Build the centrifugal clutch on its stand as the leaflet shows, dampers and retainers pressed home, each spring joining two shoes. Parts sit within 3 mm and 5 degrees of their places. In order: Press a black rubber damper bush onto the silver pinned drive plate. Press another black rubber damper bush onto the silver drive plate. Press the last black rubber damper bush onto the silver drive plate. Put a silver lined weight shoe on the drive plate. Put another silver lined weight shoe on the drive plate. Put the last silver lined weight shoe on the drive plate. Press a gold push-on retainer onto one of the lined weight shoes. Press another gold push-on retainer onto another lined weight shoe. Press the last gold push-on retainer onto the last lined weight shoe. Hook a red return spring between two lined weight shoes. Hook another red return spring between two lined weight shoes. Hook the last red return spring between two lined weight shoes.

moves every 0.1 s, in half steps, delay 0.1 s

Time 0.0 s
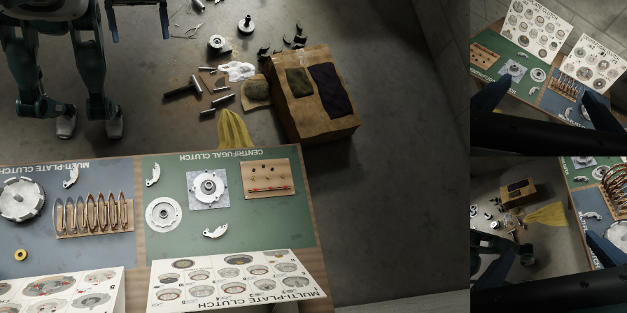C567 R359737384574567511516499401110e272748413 L470700398519553418408480466110e500723478

hold
B500501500
B501503501
B503507501
B504511501
B505514502
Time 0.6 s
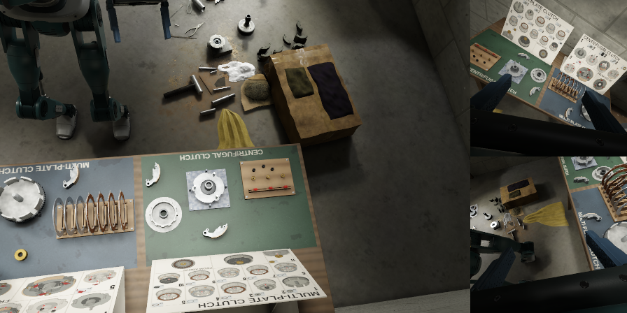C567 R361737384574567511516499401110e273748413 L472700398519553418408480465110e502723478

B507517503
B508520503
B509522503
B509525504
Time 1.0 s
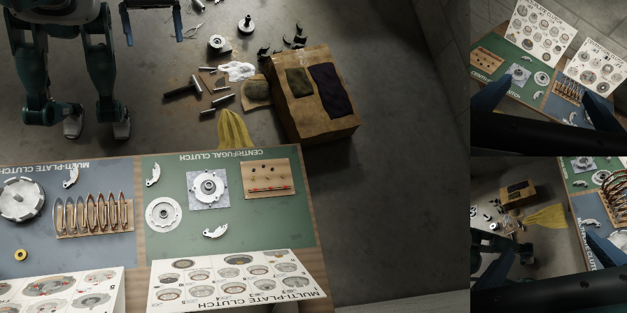C567 R369737381574567512517499401110e281748409 L480700396520553418409480465110e509723477

B510528505
B512530505
B513532505
B513534505
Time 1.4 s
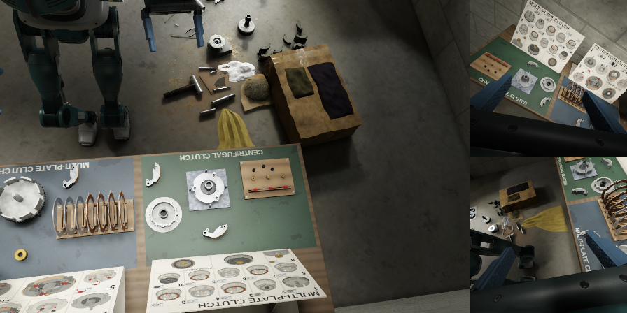C567 R383737377573567513518499402110e295748404 L494700394521553418409480463110e522723474

B513535505
B514536505
B514537506
B514538506
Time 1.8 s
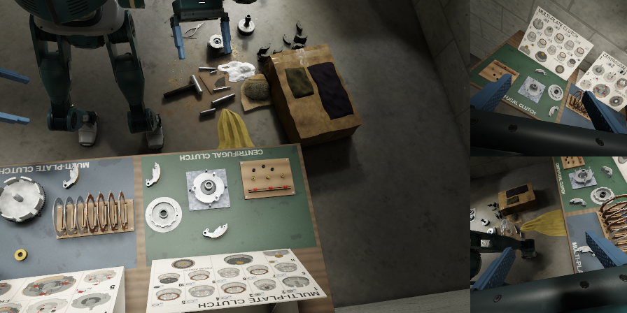C567 R400737372573567514520499402110e312748397 L511700390522553418410480462110e538723471

B515538506
B515539506
B514538506
B514537505
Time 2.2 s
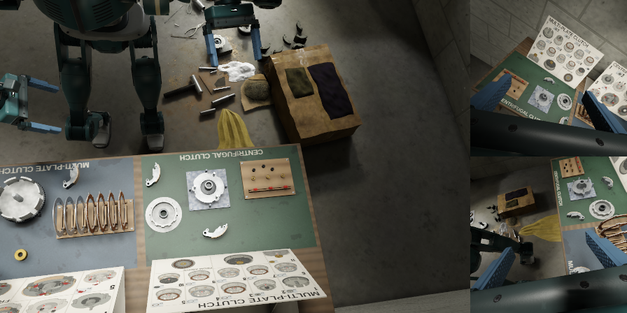C567 R420737367573567515522499402110e331748391 L530700387524553419411480460110e556723469

B514536505
B514535505
B513534505
B512532505
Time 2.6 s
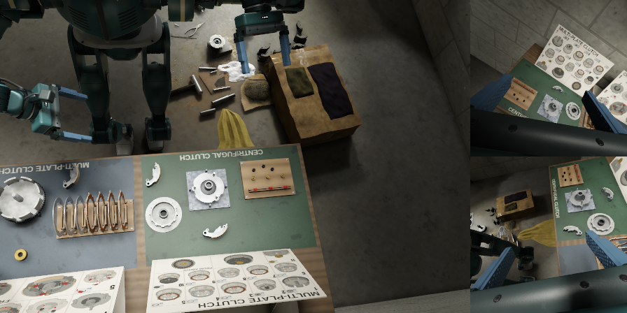C567 R439737362573567517523499403110e349748384 L548700384525553419411480459110e572723466

B511530505
B510527505
B510525504
B509523503
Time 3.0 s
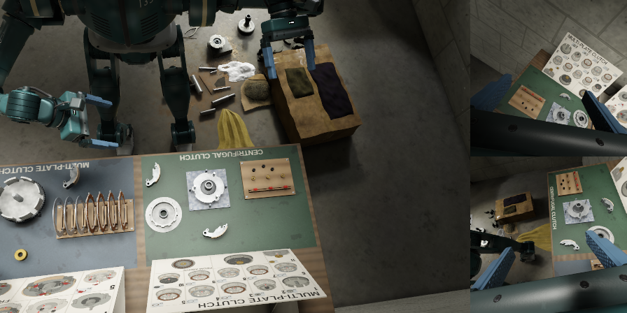C567 R454737358572567518525499403110e364748380 L564700382526553420412480458110e586723465

B508520503
B506516503
B505513502
B504510501
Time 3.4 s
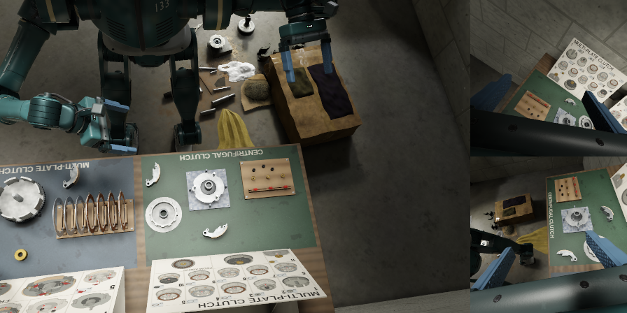C567 R465737356572567518526499403110e375748376 L574700381527553420412479457110e596723464

B503507501
hold
hold
hold
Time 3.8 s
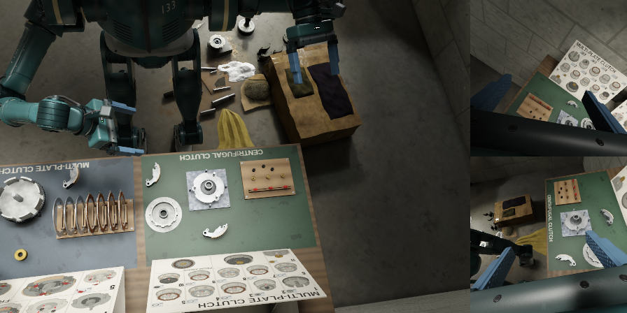C567 R468737355572567519526499403110e378748375 L577700380527553420412479456110e599723463

hold
hold
L500522494502510500460
L498546488506522498460
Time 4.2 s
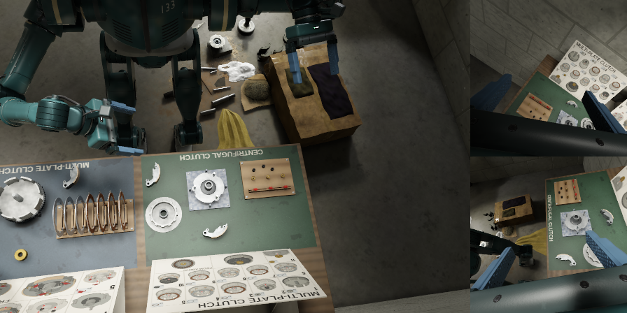C567 R468737355572567519526499403110e378748375 L577700380527553420412480456110e599723463

L498562484508528498460
L498570484508532498460
L498574482508536496460
L498576482508536496460
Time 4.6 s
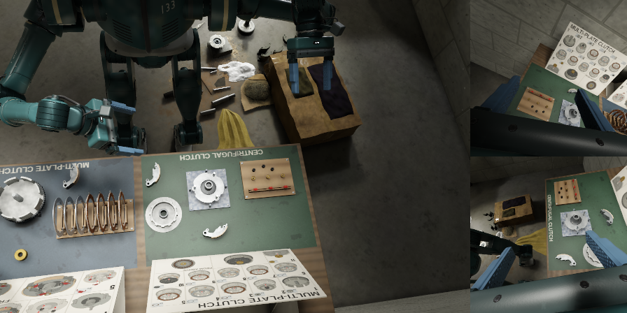C567 R468737355572567519526499403110e378748375 L576713377512557419405483474081e597739462

L498574482508536496464
L498574482508536494500
L496574484506534494500
L496576484506534494500
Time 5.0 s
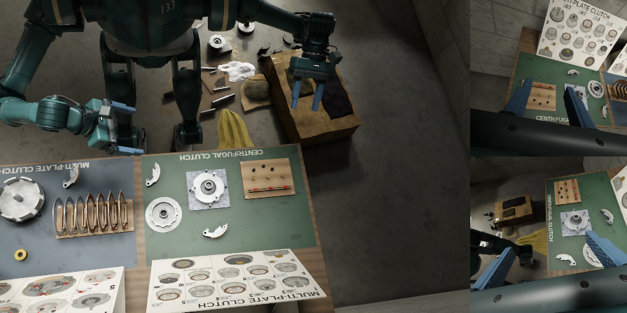C567 R468737355572567519526499403110e378748375 L576729373491562422401487501045e591753463

L498574482508534494500
L498574482508536494500
L498574484506536492500
L498574486504534492500
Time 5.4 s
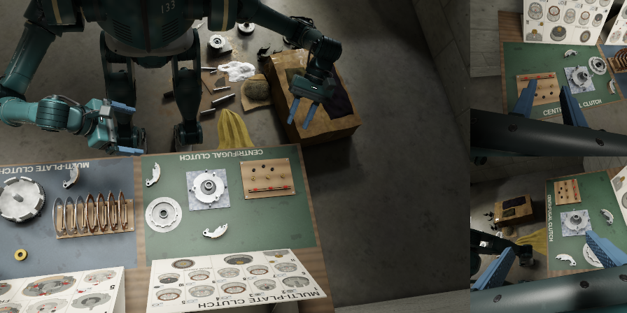C567 R468737355572567519526499403110e378748375 L575746369474567430404490527036e588759464

L498574484504534492500
L496572484504536492500
L498572484504536492500
L498574484504534492500
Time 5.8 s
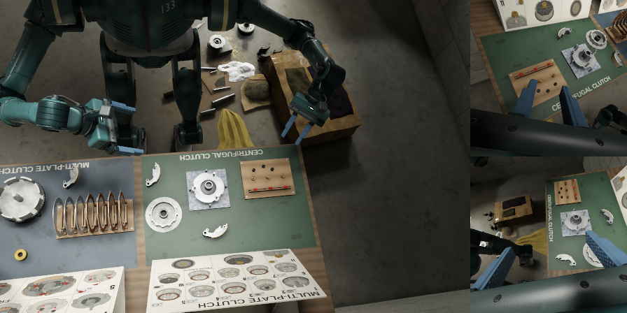C567 R468737355572567519526499403110e378748375 L574763366460571442415494552036e588760463

L498572484504534492500
L498572486502534490500
L496574486502534490500
L494574486502532492500
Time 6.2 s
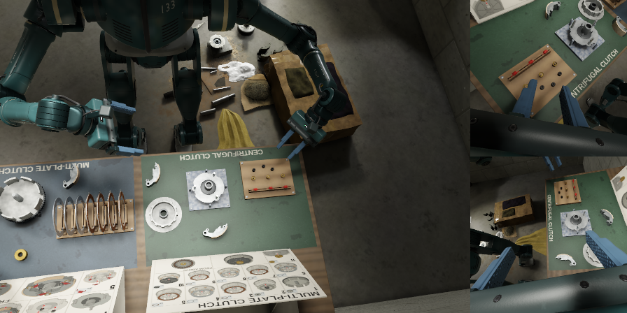C567 R468737355572567518526499403110e378748375 L574779362451575456432498573036e588760457

L494566486500524494500
L494552488500514496500
L494530494500506498500
hold
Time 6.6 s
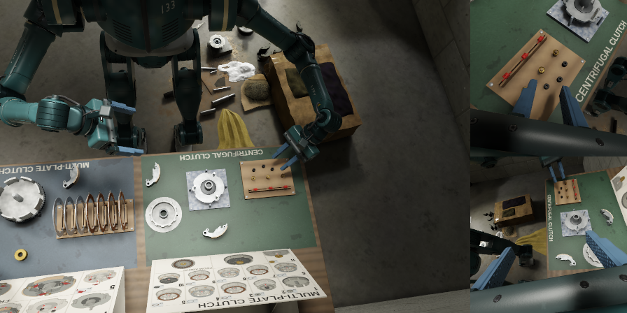C567 R468737355572567519526499403110e378748375 L572794360446577466447500585036e586763451

hold
hold
L494512496500500500486
L488526492
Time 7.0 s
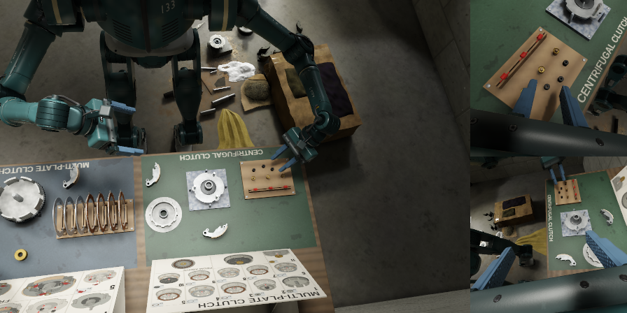C567 R468737355572567519526499403110e378748375 L571795359446578467447500585036e586763450

L490526492
L496520496
L498518498
L498518500
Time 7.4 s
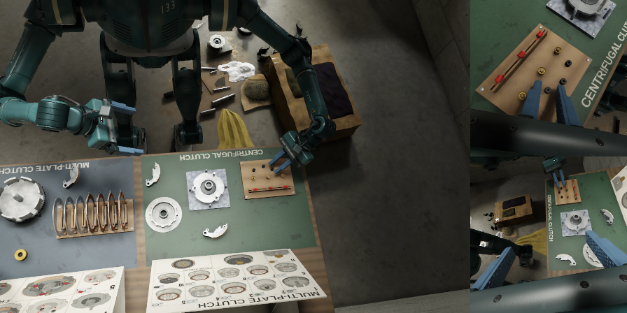C567 R468737355572567519526499403110e378748375 L570801358446578467447500585022e584765449

L500510500
hold
hold
L500500500500500500478
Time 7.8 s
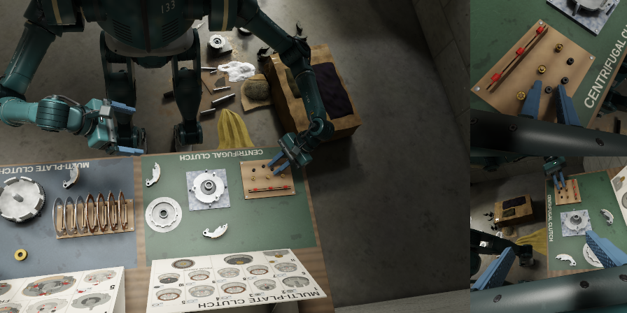C567 R468737355572567519526499403110e378748375 L569802358446578467447500585022e584766450

hold
hold
hold
hold
